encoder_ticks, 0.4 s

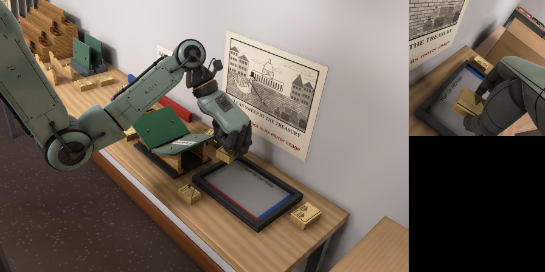R joints 36 11 109 -35 -103 65, 418 -379 104, 9 -2 -100, -38 -92 -1, 24, tips 20 26 148, 20 84 150, 8 54 76, -14 52 68. Torso joints 612. Base. Camera -346 -540 646, 80 25 -55, 32 -95 5
2460,2172,3291,1654,881,2787,24,20,26,148,20,84,150,8,54,76,-14,52,68,612,0,0,2048

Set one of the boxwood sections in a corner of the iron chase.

2496,2209,3122,1633,925,2850,9,21,36,147,21,75,148,8,53,76,-14,52,68,612,0,0,2048
